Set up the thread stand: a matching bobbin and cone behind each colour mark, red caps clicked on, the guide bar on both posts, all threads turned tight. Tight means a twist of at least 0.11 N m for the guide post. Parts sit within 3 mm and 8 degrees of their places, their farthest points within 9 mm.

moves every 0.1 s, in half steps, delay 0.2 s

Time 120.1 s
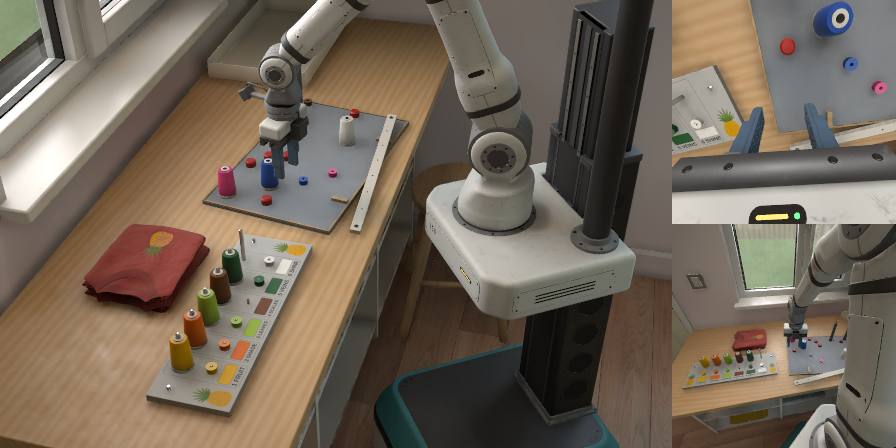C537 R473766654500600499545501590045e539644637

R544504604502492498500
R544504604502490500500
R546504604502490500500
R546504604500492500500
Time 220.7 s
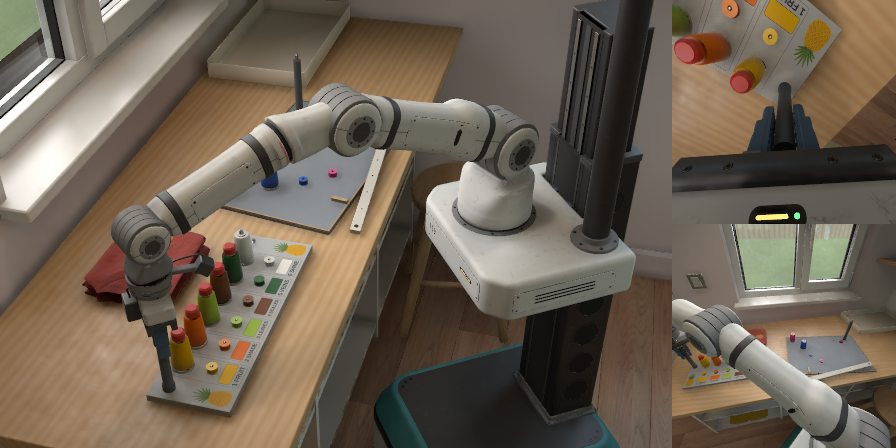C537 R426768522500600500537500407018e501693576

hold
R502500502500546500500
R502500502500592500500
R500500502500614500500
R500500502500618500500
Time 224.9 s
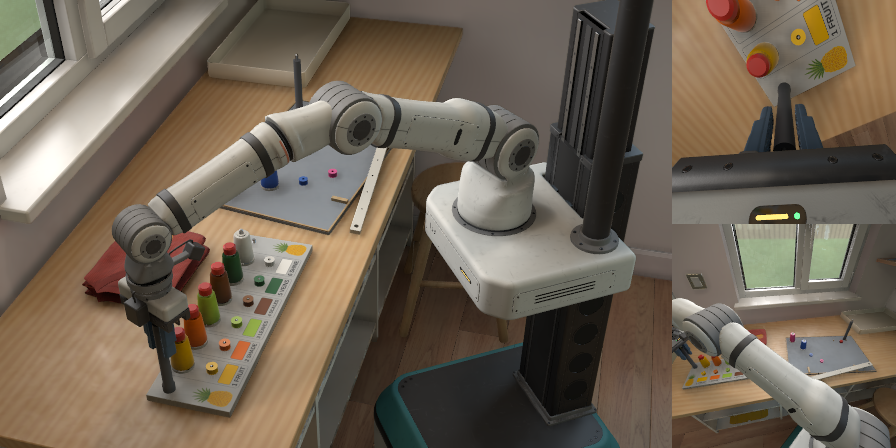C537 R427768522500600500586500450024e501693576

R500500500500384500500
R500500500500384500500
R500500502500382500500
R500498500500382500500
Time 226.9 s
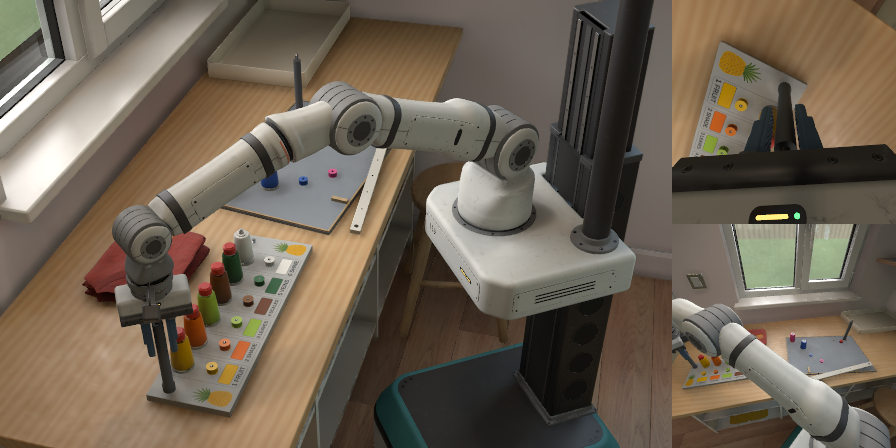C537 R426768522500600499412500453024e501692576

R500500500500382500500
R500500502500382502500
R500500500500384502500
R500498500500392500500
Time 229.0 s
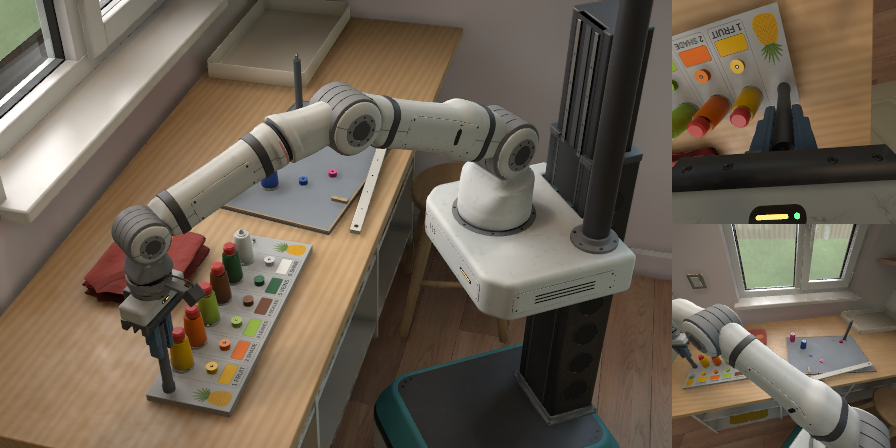C537 R426768522500600500439500421017e501693576

R502498502500616500500
R502498502500616500500
R502498502500618498500
R502498502500618498500
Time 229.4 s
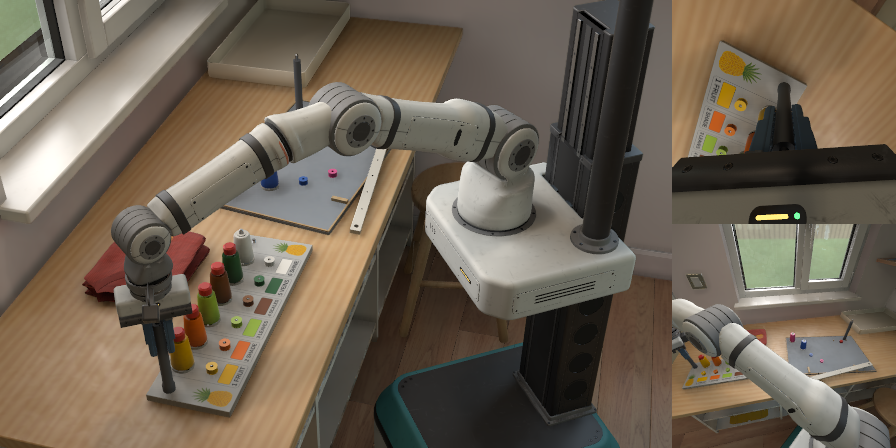C537 R426768522500600500400500492017e501693576

R502498502500616498500
R502498502500616498500
R502498502500618498500
R504498502500618498500
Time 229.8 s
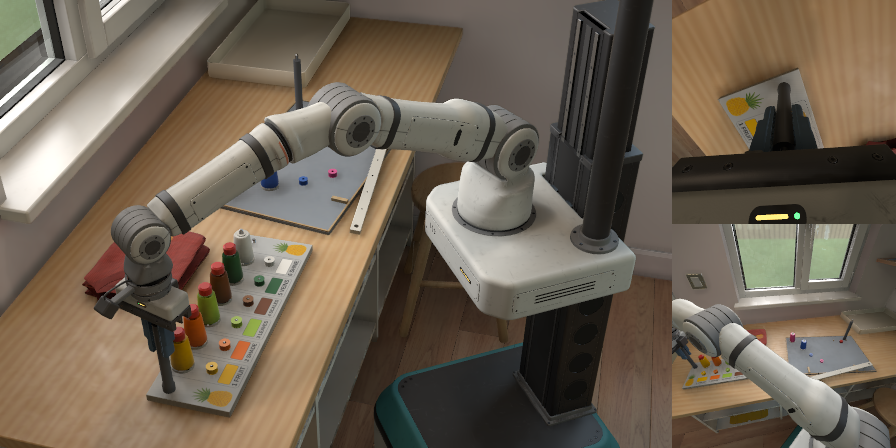C537 R426768522500600499427501568017e501693576

R504498502500616498500
R504498500500616498500
R502498500500618498500
R502498500498612498500
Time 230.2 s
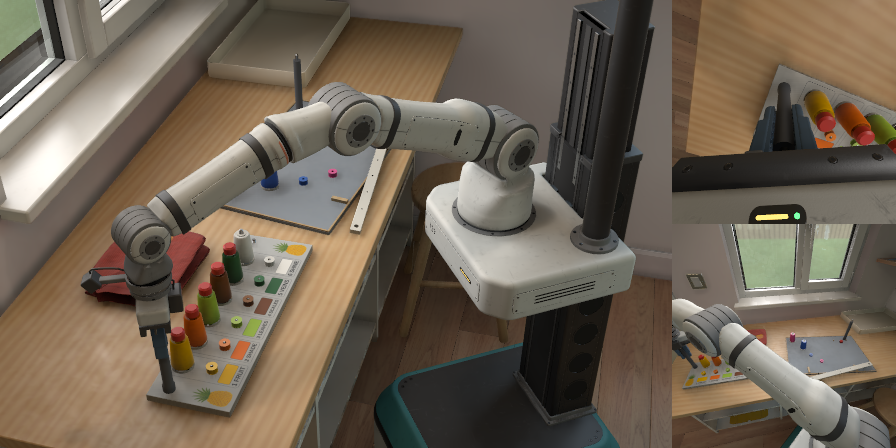C537 R426768522500600500501500600017e501693576

R500498500500496500497
hold
hold
hold
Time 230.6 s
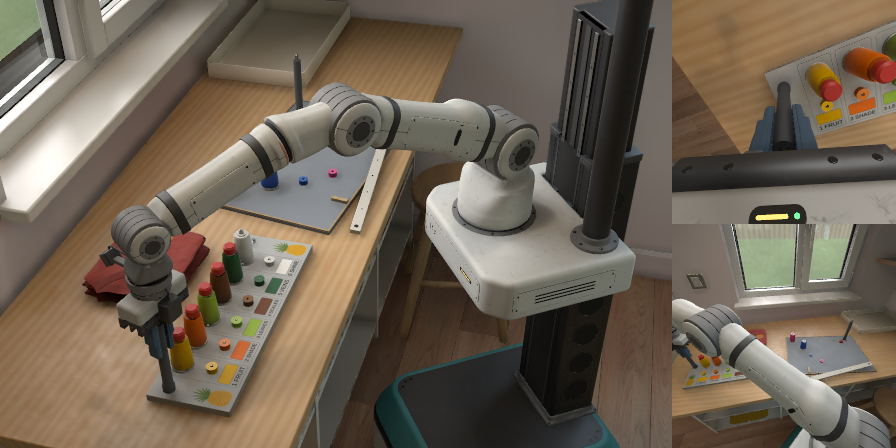C537 R426768522501600500533500594018e500693576

hold
R500500500500534500500
R500500500500566500500
R500500500500576500500
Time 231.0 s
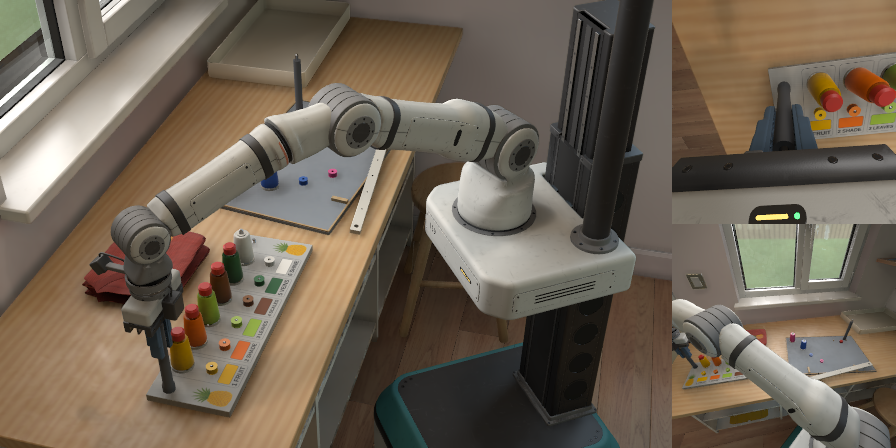C537 R426768522501600500538500593017e500693576

R500500500500568500500
R500500500500554500500
R502500500500538500500
R502500500500526500500
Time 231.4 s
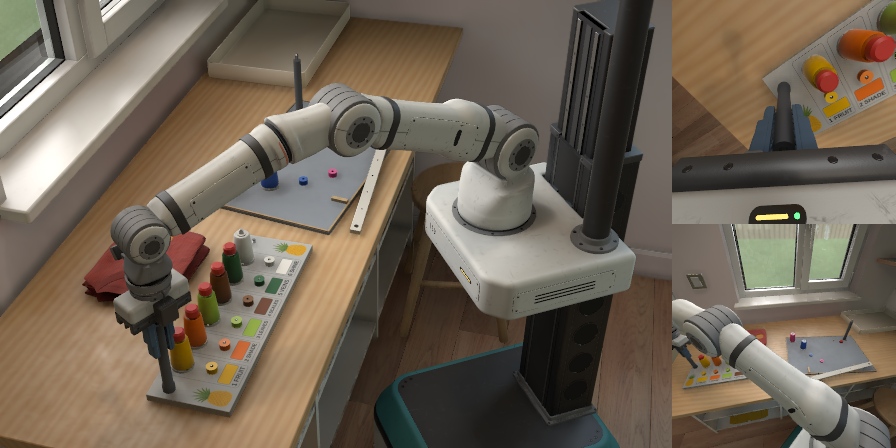C537 R426768522501600500576500565018e500693576

R500500500502518500500
R500500500502510500500
hold
R500500500500502500500
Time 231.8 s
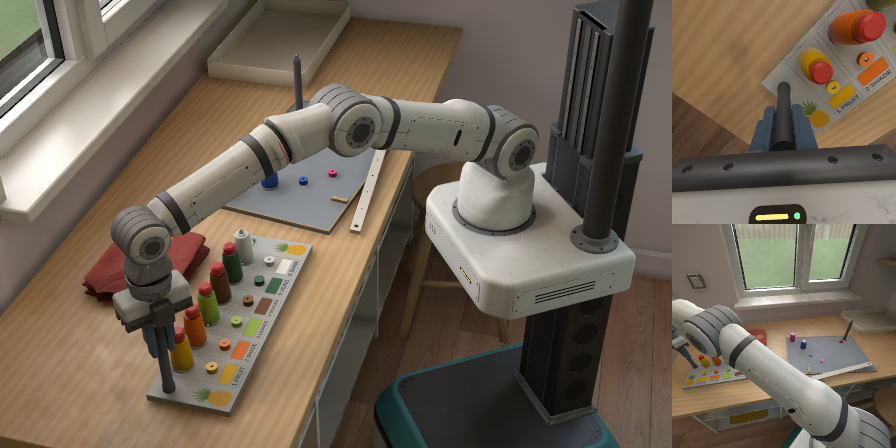C537 R426768522500600500584500554018e500693576

hold
R500500500500502500513
hold
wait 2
R500496506
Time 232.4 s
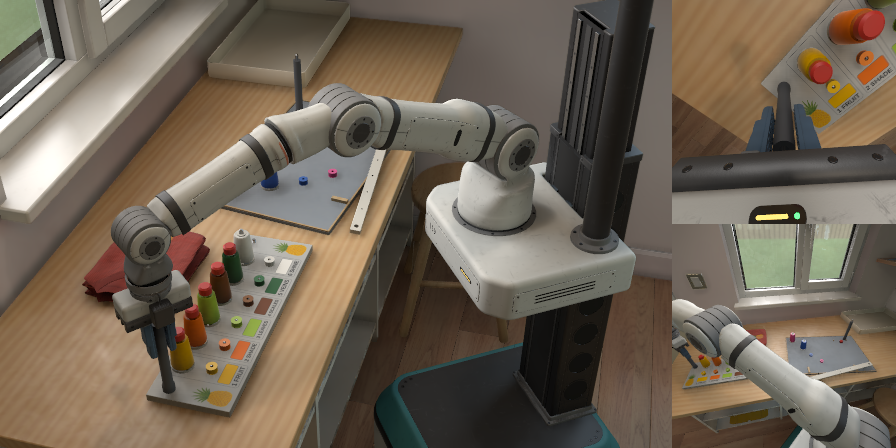C537 R426768522500600500584500554030e500693576

R490486527500498500500
R480474553500496500500
R482460577500494500500
R493452594500492500500
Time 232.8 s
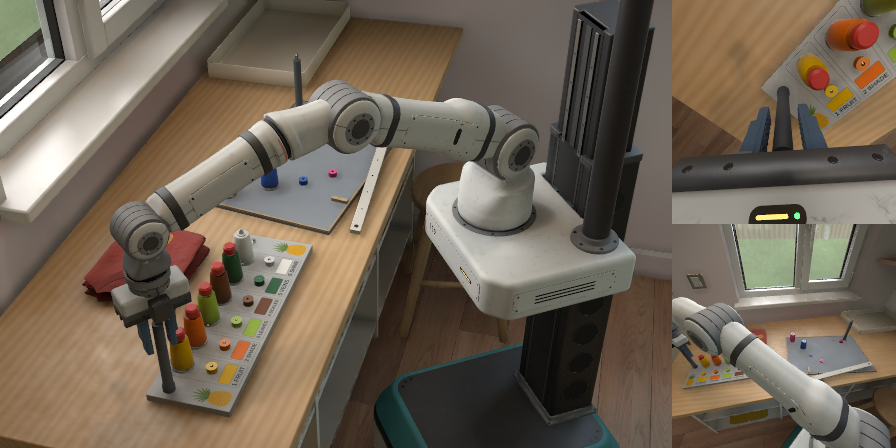C537 R424766527500600500584500555031e500691579

R506454603500490500500
R516468609500488500500
R526484610500488500500
R532496611500490500500
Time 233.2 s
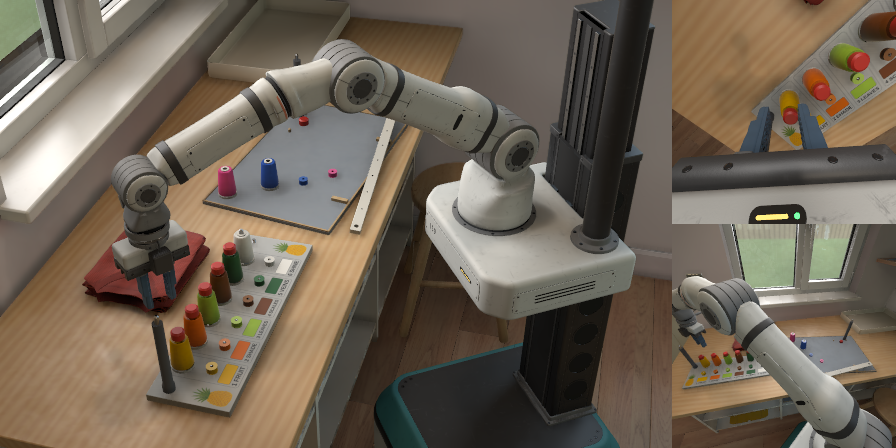C537 R425758548500600500580500560031e504676591

R534504611502490500500
R536510609502490500500
R536512609502490500500
R536514609500490498500
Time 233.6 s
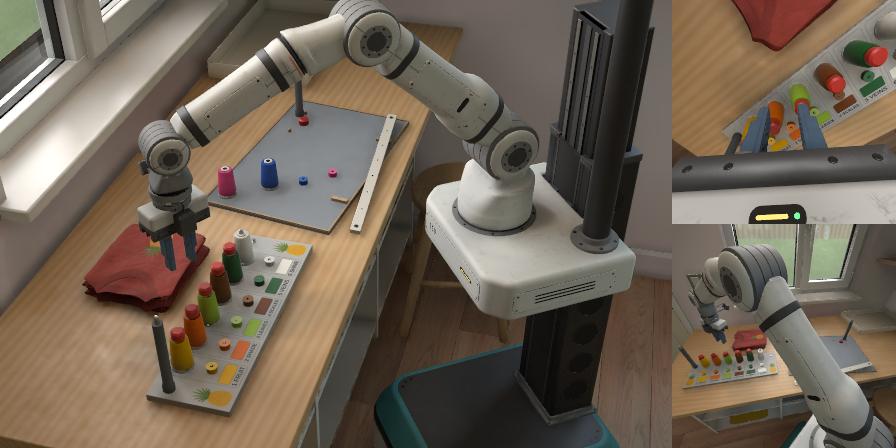C537 R431758571500600500575500566031e511663603

R536514609500490498500
R536512609500490500500
R536508609502490500500
R534506609502490500500
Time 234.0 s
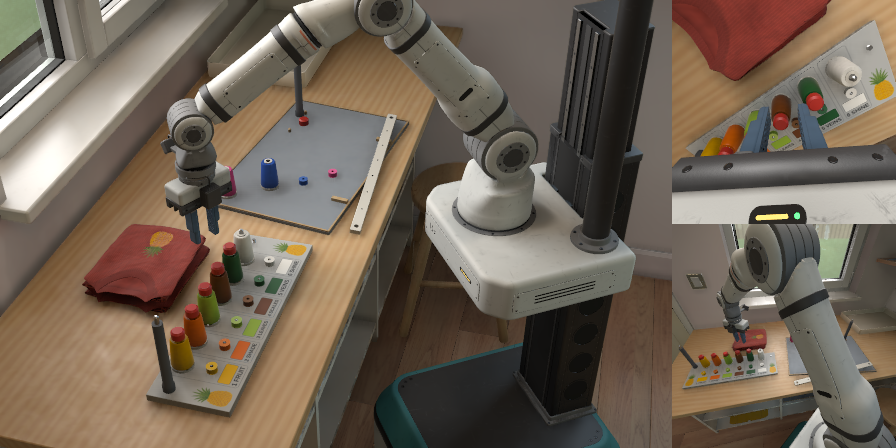C537 R439761593500600499570501571031e517656614

R532506609502490500500
R534502611500490498500
R534500611500490498500
R532500611502490500500
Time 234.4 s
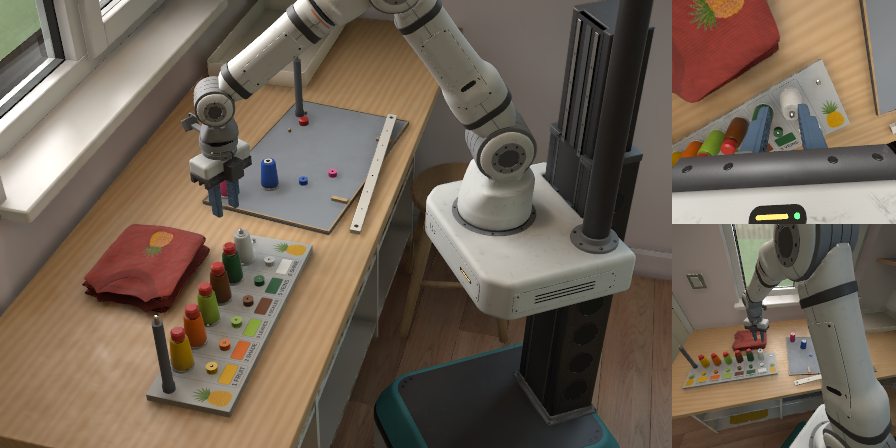C537 R446762616500600500565500576031e523651623

R530500611502490500500
R532498611502490500500
R532498613500490500500
R532498611500490500500
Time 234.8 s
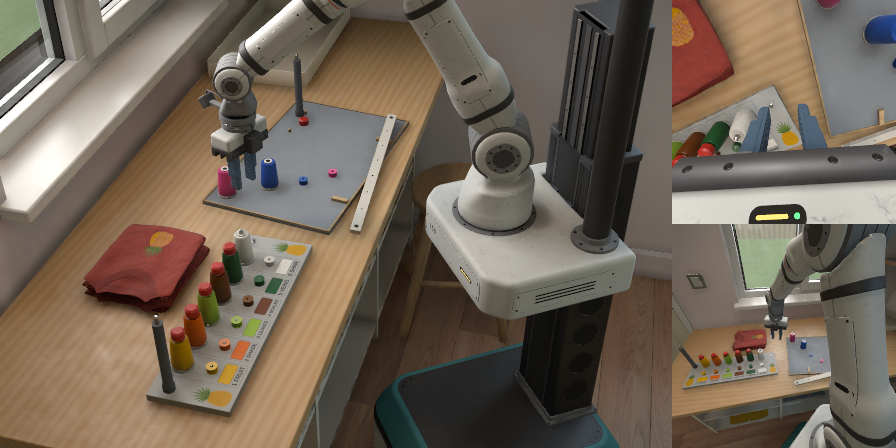C537 R452762639500600500559500581031e527649632

R532500611502490498500
R532500611502490498500
R532502611502490500500
R532504611500490500500
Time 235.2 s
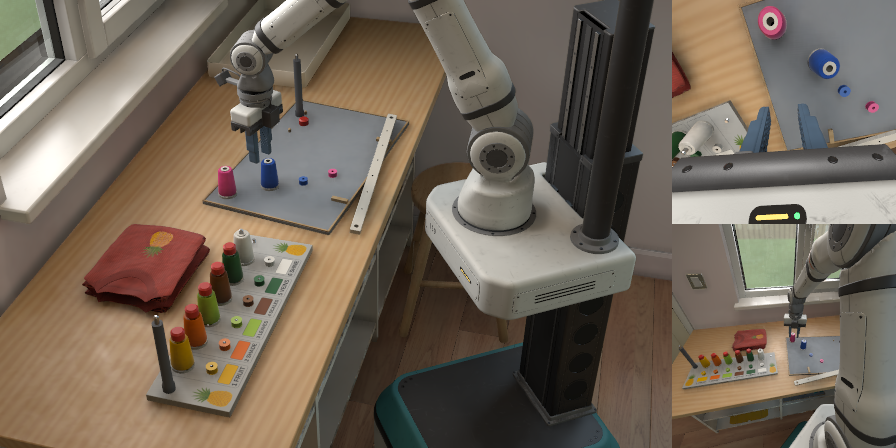C537 R459762662500600500553500585031e530648641

R532504611502488500500
R532504611502490500500
R534506611502490500500
R534506611500490498500
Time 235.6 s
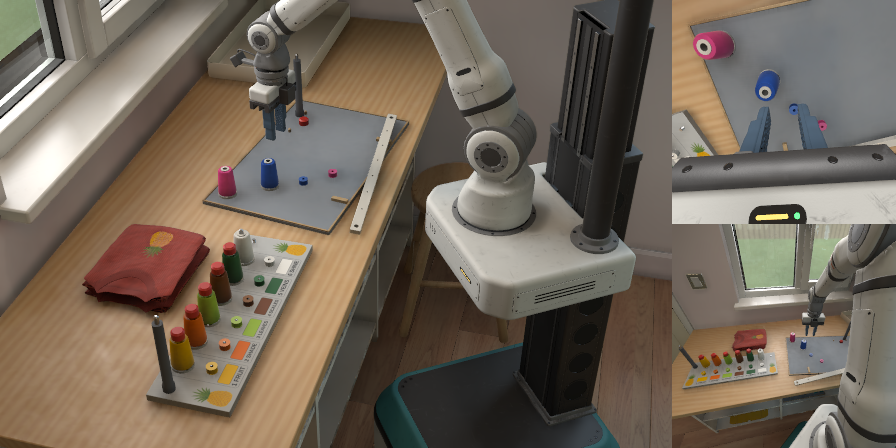C537 R466763685500600500546500589031e532649650

R534506611500490498500
R534506609502490500500
R532504609502490500500
R532502611502490500500
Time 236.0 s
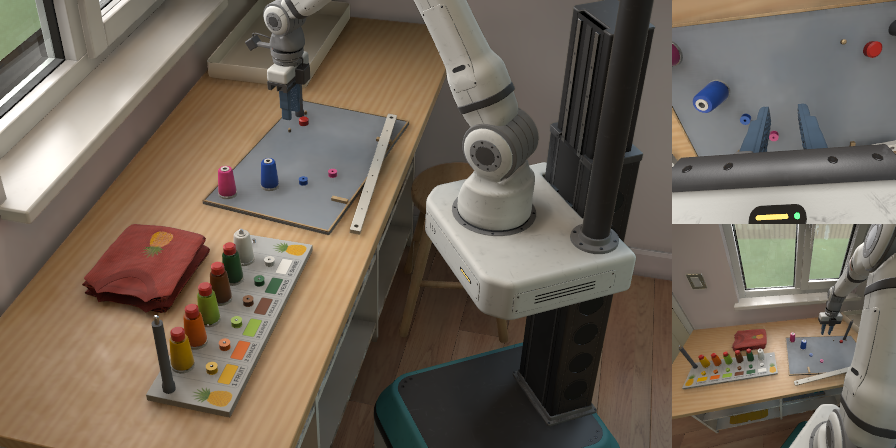C537 R473764708500600500539500592031e533652661

R532504611500490500500
R532506609500490500500
R529510602502490498500
R521514594502492498500
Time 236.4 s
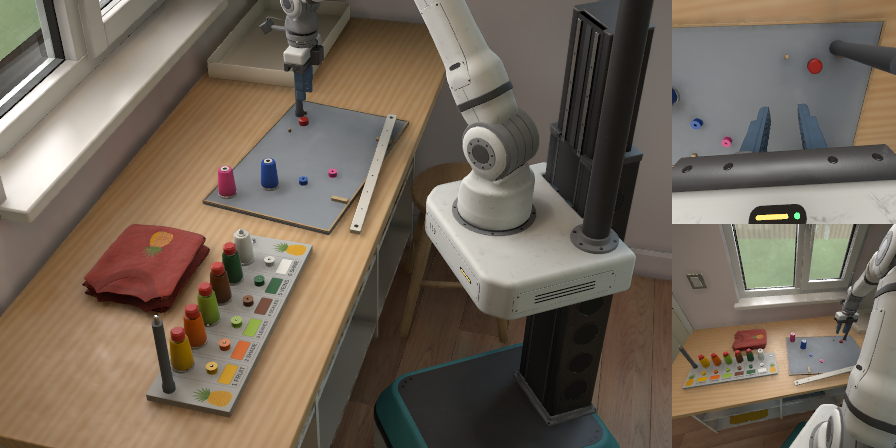C537 R479765730500600499532501595031e533658673

R515518573502494500500
R508520553
R502512526
R499504508
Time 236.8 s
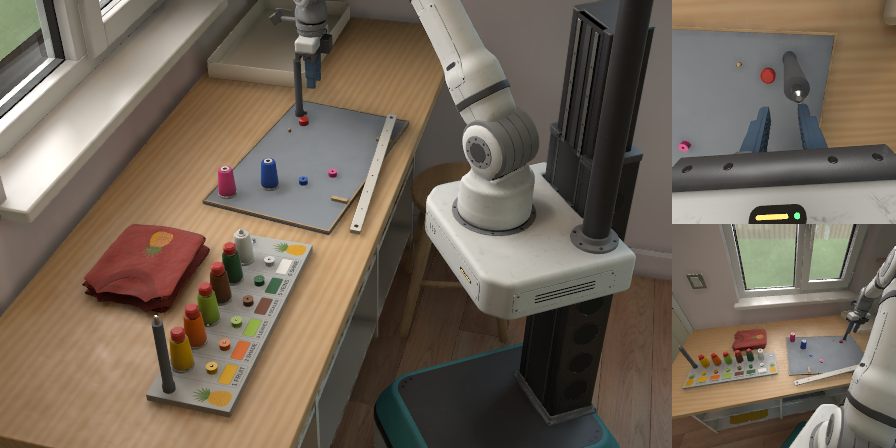C537 R483769746500600500528500596031e532664682

hold
hold
hold
hold
